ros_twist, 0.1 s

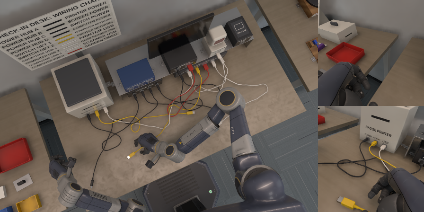R 362 107 807, -11 46 -88, 97 23 0, 13, tips 15 27 124, 15 67 126, 6 43 74, -10 40 66, -22 39 59. L 461 410 874, 37 -28 -88, -61 -79 -1, 13, tips 17 -27 107, 17 -67 108, 6 -43 74, -10 -41 66, -21 -39 60. Base. Camera 302 36 1996, 17 -8 -98, -42 -91 0

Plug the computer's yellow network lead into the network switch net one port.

right_twist: {linear: {x: -0.014, y: 0.069, z: -0.015}, angular: {x: 0.00, y: 0.01, z: -0.09}}
right_gripper: {position: 0.013}
right_thumb: {thumb_x: 0.000, thumb_y: 0.000, thumb_z: 0.000}
right_index: {index_x: 0.000, index_y: 0.000, index_z: 0.000}
right_middle: {middle_x: 0.000, middle_y: 0.000, middle_z: 0.000}
right_ring: {ring_x: 0.000, ring_y: 0.000, ring_z: 0.000}
right_little: {little_x: 0.000, little_y: 0.000, little_z: 0.000}
left_twist: {linear: {x: 0.000, y: 0.000, z: 0.000}, angular: {x: 0.00, y: 0.00, z: 0.00}}
left_gripper: {position: 0.013}
left_thumb: {thumb_x: 0.000, thumb_y: 0.000, thumb_z: 0.000}
left_index: {index_x: 0.000, index_y: 0.000, index_z: 0.000}
left_middle: {middle_x: 0.000, middle_y: 0.000, middle_z: 0.000}
left_ring: {ring_x: 0.000, ring_y: 0.000, ring_z: 0.000}
left_little: {little_x: 0.000, little_y: 0.000, little_z: 0.000}
cmd_vel: {linear: {x: 0.000, y: 0.000}, angular: {z: 0.00}}
